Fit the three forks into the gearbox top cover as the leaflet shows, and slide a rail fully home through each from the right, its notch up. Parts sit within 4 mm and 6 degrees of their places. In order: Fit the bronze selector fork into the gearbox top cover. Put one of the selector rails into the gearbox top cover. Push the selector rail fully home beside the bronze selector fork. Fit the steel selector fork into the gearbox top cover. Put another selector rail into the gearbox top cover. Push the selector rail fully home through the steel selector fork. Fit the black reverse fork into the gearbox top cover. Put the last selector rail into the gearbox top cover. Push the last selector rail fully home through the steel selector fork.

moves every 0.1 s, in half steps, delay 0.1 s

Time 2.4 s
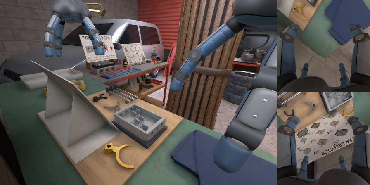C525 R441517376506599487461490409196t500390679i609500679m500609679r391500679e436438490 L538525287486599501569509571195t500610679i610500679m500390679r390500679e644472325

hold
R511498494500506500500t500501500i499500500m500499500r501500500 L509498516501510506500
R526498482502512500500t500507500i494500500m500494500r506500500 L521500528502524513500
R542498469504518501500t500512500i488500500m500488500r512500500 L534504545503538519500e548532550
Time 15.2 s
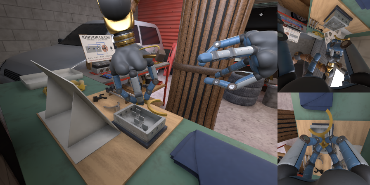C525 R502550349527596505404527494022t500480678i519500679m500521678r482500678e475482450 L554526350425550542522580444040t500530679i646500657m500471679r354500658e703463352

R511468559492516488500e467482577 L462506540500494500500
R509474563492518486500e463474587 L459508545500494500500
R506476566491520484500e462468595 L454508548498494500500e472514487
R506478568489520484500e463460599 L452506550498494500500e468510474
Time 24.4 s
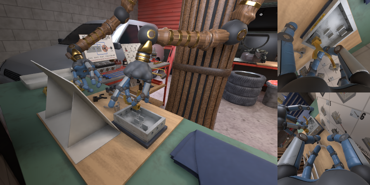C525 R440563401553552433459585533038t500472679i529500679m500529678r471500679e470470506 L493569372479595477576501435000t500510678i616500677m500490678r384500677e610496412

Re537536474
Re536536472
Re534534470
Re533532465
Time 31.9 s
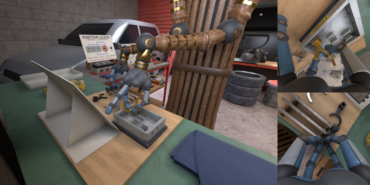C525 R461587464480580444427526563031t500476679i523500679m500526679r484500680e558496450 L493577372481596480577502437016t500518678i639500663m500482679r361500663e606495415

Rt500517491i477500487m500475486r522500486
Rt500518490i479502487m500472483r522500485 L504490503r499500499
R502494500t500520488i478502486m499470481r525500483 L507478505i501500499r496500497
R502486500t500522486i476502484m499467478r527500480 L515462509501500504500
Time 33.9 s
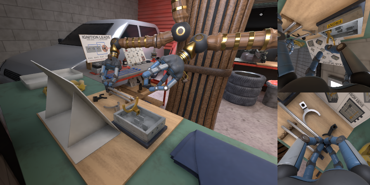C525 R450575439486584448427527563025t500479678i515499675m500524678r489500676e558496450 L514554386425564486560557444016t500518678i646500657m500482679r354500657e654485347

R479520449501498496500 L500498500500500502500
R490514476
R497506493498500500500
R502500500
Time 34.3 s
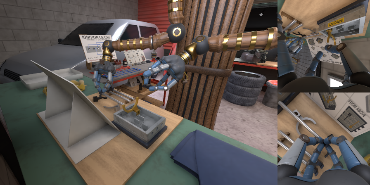C525 R444580427489585449427528562025t500479678i515499675m499524678r489500676e553497452 L513554386423563486558559444016t500518678i646500657m500482679r354500657e654484344

Ri481506488m496466477r524499484
L502500500
hold
hold
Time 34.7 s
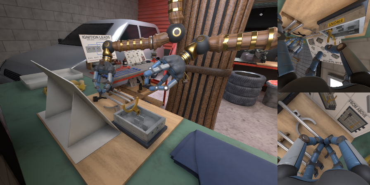C525 R445580427489585449427528562025t500479678i515500675m499524678r489500676e553497452 L513554386423563487558559444016t500518678i646500657m500482679r354500657e654484344

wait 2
Ri482506489m497465476
L502500502
hold
Rt499524484 L502500502
hold
Rt499524484i483506490
R502498500
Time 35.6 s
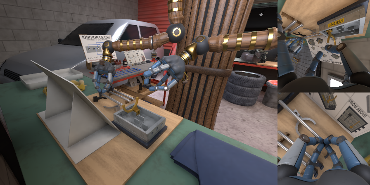C525 R444580427489585449427528562025t500479678i515500675m499524678r489500676e553497452 L513554387423563486558559444016t500518678i646500657m500482679r354500657e654484344

R507498497498498500500
R512498492500496500500
R519500485500494500500
R524500482500494500500
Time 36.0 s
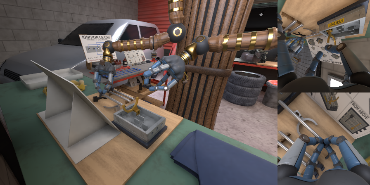C525 R446581426490586449425527561025t500479678i515500675m499524678r489500676e554497452 L513554387423563486558559444016t500518678i646500657m500482679r354500657e654484344

R524500482500496500500t499524484i484506491
R521498484
R516496489
R511496494t499524484i485506491m497464475
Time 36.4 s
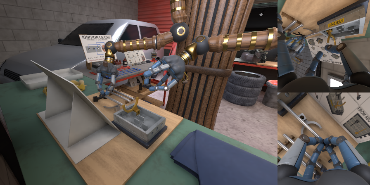C525 R451581422491586450424526559025t500479678i515500675m499524678r489500676e558496451 L513554387423563487558559444016t500518678i646500657m500482679r354500657e654484344

R507498497t499524484
Rt499524484
Rt499524484
Rt499524484
Rt499524484
Rt499524484i486506492
R506496499t498525484
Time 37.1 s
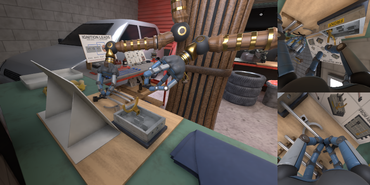C525 R452581421491586450424526559025t500479678i515500675m499524678r489500676e559496450 L513554387423563487558559444016t500518678i646500657m500482679r354500657e654484344

R514496490t498525483m497464474
R526494478t498525483e521492486
R539494467500500498500t498525483e530488481
R549496458t498525483i487506492e538486483
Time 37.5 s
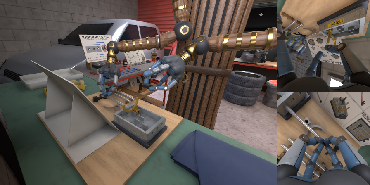C525 R455581417491586450424527559025t500479678i515500675m499524678r489500676e562495449 L513554387423563486558559444016t500518678i646500657m500482679r354500657e654484344

R554496453500498498500t498525483e544484484
R558496450501498496500t498525483i487506493
R558496450t498525483r524499484
R558498452500500498500t498525483
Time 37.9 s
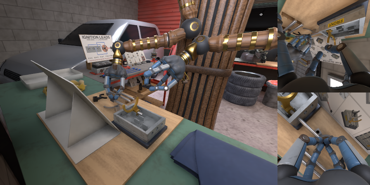C525 R467581407493587451424526559025t500479678i515500675m499524678r489500676e571491445 L514554387423563486558559444016t500518678i646500657m500482679r354500657e654484344

R558498452501500496500t498525483
R551496457t498525483m498464474e536480482
R538496469t498525483i488506493
R524498482t498525483
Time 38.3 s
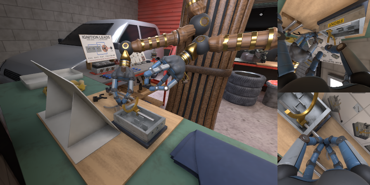C525 R479581396494588452424527559025t500479678i515500675m499524678r489500676e581486442 L514554387423563486558559444016t500518678i646500657m500482679r354500657e654484344

Rt498525483
Rt498525483
Rt498525483i488506494
Rt498525483
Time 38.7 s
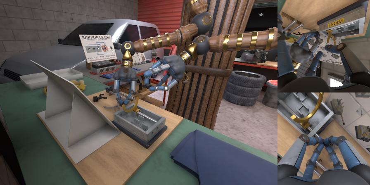C525 R481581395494588452424527559025t500479678i515500675m499524678r489500676e583485441 L514554387423563487558559444016t500518678i646500657m500482679r354500657e654484344

Rt498525483
Rt498525483
R499498504t498525483i489506494m498463473
Rt498525483
Rt498525483
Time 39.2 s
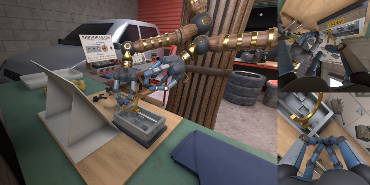C525 R481581395494588452424527559025t500479678i515500676m499524678r489500676e583485441 L514554387423563487558559444016t500518678i646500657m500482679r354500657e654484344

Rt498525483r523499485
Rt498525483
R500500502500500500500t498521486i491504495m498469479r519499488
Rt499508496i497502499m499487494r508500496
R502498502t500499500i501500500m500501500r499500500
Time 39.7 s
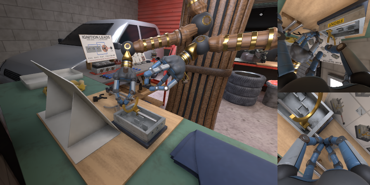C525 R481581395493588453424526559025t500479678i515500676m499524678r489500676e583485441 L514554387423563487558559444016t500518678i646500657m500482679r354500657e654484344

Rt500499500i501500500m500501500r499500500
Rt500499500i502500500m500501500r498500500
Rt500498500i502500500m500501500r498500500
Rt500498499i503500500m499502499r497500500
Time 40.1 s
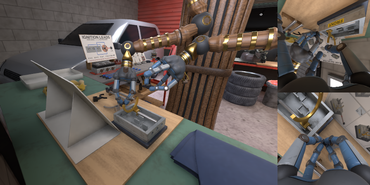C525 R481581395494588452424527559030t500477678i517500676m499526678r487500677e583485441 L514554387423563487558559444016t500518678i646500657m500482679r354500657e654484344

Rt500498499i503500500
Rt500500499
Rt500501500i503500500r497500500
R500498502t500500501i505500502m501500501r491500501
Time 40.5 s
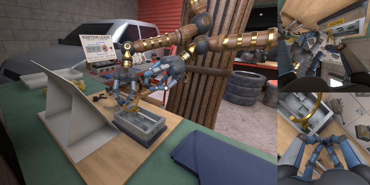C525 R481581395494588452424527559033t500475677i520500676m498528677r484500677e583485441 L514554387423563487558559444016t500518678i646500657m500482679r354500657e654484344

R499488504t500499501i505500502m501498501r491500501
R499476506500496500500t500498501i505500502m501498501r492500502
R493470507493480497500
R480470507485462493500i502500501m501500500e435538533
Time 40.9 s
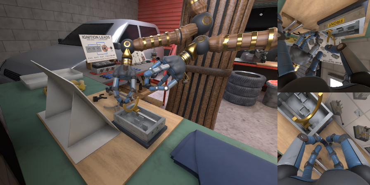C525 R481577395496587451422528557033t500474678i525500678m499527679r475500678e583485441 L514554387423563487558559444016t500518678i646500657m500482679r354500657e654484344

R471482505477450492500e401546530
R467496504471442491500e376548534
R466506506467440492500r499500500
R469516504465444493500
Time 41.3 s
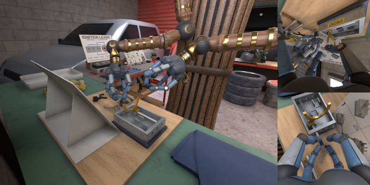C525 R476574395521577440409538518034t500474679i526500678m500527679r474499679e565494448 L514554387423563487558559444016t500518678i646500657m500482679r354500657e654484344

R482520499471458494500
R499518496484478497500
R514512488494492499500
R521504484
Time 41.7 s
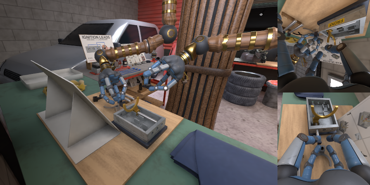C525 R473578394539566436410542487034t500474679i526500678m500527679r473500679e544499456 L513554387423563486558559444016t500518678i646500657m500482679r354500657e654484344

R521500484
R514498488
R507498495
hold
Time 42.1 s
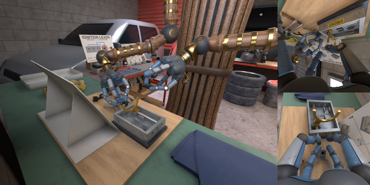C525 R477578391540566436410542487034t500474679i526500678m500527679r473500679e545499455 L514554387423563487558559444016t500518678i646500657m500482679r354500657e654484344

R500498502
hold
hold
hold
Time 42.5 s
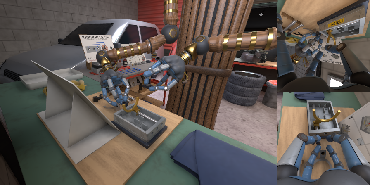C525 R477578391540566436410542487034t500474679i526500678m500527679r473500679e546499455 L513554387423563486558559444016t500518678i646500657m500482679r354500657e654484344

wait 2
R501502506
R502504509
R503508507
R502512502
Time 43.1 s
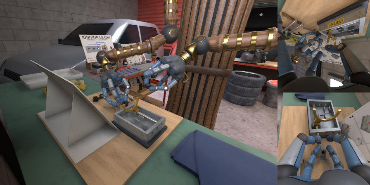C525 R477579392540566436410542487034t500474679i526500678m500527679r473500679e546499455 L513554387423563487558559444016t500518678i646500657m500482679r354500657e654484344

hold
hold
R498504498
R495502495
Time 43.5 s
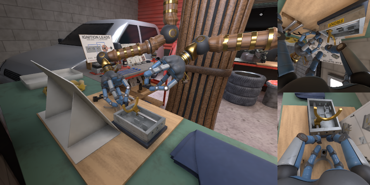C525 R477580392540565436410542487036t500472679i526500678m500527679r473500679e545499456 L514554387423563486558559444016t500518678i646500657m500482679r354500657e654484344

Rt500503499
R500504498
R512504492t500504499
R519504483t500505499
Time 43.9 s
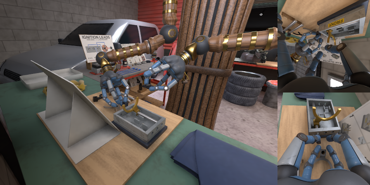C525 R476580392540565436410542487036t500471679i526500678m500527679r473500679e544499456 L514554387423563487558559444016t500518678i646500657m500482679r354500657e654484344

R522504480
R521504484
R514504490
R507502497t500500501
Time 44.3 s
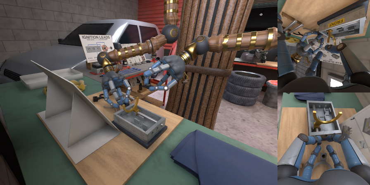C525 R479580389540565436410542487032t500475678i526500678m500527679r472501679e547498455 L513554387423563486558559444016t500518678i646500657m500482679r354500657e654484344

R502496500r501498500
R499488504t500499500
R490478510t500499500r502498500
R482470521t500498500
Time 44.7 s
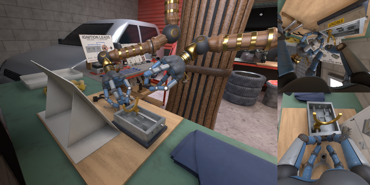C525 R479579389540566436410542487032t500475679i526500678m500527679r473500679e548498455 L513554387423563487558559444016t500518678i646500657m500482679r354500657e654484344

R470472539r500501500
R467478547
R478488532
hold
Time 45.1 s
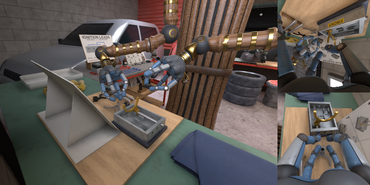C525 R474573396539566436410541487034t500473679i526500678m500527679r474500679e545499456 L514554387423563487558559444016t500518678i646500657m500482679r354500657e654484344

R500500502
hold
hold
hold
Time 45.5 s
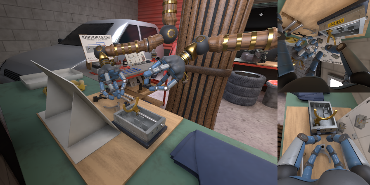C525 R472573397540566436410542487034t500473679i526500678m500527679r473500679e544499457 L513554387423563486558559444016t500518678i646500657m500482679r354500657e654484344

R502500502508506500500t500497500i503500500m500503500r497500500 L504496491504508501500t500503500m500497500
R499502504519514497500 L508492479506516501500t500509500m500491500
R497502504531522496500 L515486462509526504500t500511500m500489500e517444422
R495504505542528496500e530496483 L519482453515536505500m500491500e513420397
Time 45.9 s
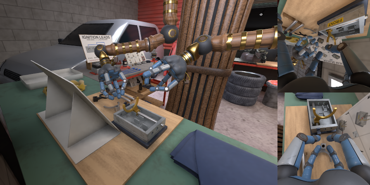C525 R472573398537569438410543495038t500471679i528500678m500529678r472500679e546499456 L514553385423563492555560442022t500521678i646500657m500479679r354500657e654481339

R497506506545534498500 L521478445517540507500e498400382
R495506505545536500500 L521476443517542509500e481390383
R495506505546538503500 L519476444517544509500e471390397
R492506509548544507500 L517476444517544509500
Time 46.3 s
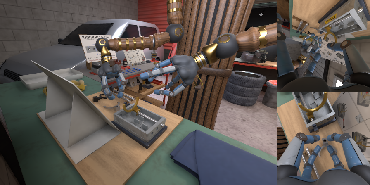C525 R470575399526586456414541531040t500470679i529500679m500530679r470500679e552497453 L518549374421558521535569437039t500529678i646500657m500471679r354500657e655461316

R494508509549548509500 L518478448517540509500
R495508507544546512500 L514482460513530507500
R495506505536540513500 L509488475509520504500
R497506506526530511500 L504494491504510503500
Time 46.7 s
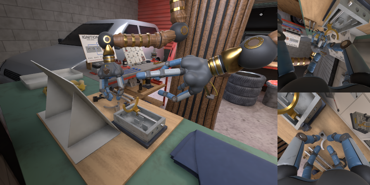C525 R468578402510598484431519569040t500470679i529500679m500530679r470500679e558496451 L522544364428550548513578439039t500529678i646500657m500471679r354500657e648444302

R499504504515518507500
R501500504507506503500
hold
R500500502
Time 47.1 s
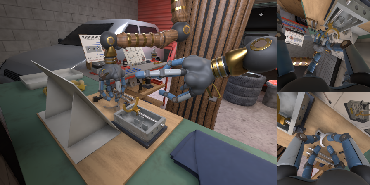C525 R467578403503600496442505581040t500470679i529500679m500530679r470500679e559496450 L522544363430548552509579439039t500529678i646500657m500471679r354500657e647442301

hold
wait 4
L499500504
hold
hold
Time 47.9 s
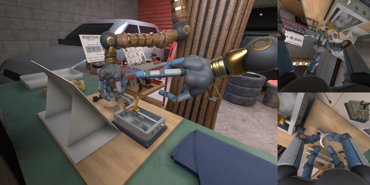C525 R467578403503600496441505581040t500470679i529500679m500530679r470500679e559496450 L522544363429548552509579439039t500529678i646500657m500471679r354500657e647442301

R500512502
R500524500
R500530500
R500532502
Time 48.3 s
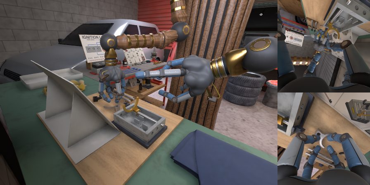C525 R467581403503600497441505581040t500470679i529500679m500530679r470500679e558496450 L522544363429548552509579439039t500529678i646500657m500471679r354500657e647442301

R499524504
R497512507
R488504518
R482500529
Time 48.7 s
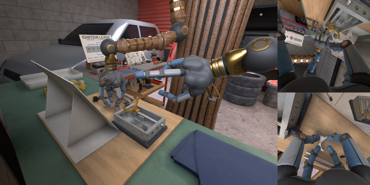C525 R467587403503600497441505581040t500470679i529500679m500530679r470500679e557496451 L522544363430548552509579439039t500529678i646500657m500471679r354500657e647442301

R480498531
R483498525498500500500
R489498514493500495500
R497498507487500492500t500501499
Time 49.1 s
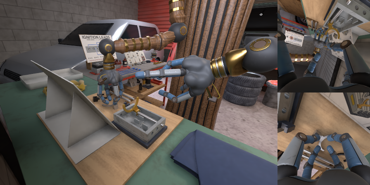C525 R463586408503600496441505581041t500470679i529500679m500530679r470500679e555497451 L522544363429548552509579439039t500529678i646500657m500471679r354500657e647442301

R502490502489500492500
R507480493
R521472475518500512500e524494490
R535466456540500528500t500500501
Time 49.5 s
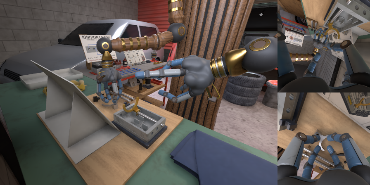C525 R463584408508599489442514580040t500471678i529500679m500530679r470500679e554497451 L522544363430548552509579439039t500529678i646500657m500471679r354500657e647442301

R535470454543500532500
R529478463534500527500
R514488480519500516500
hold
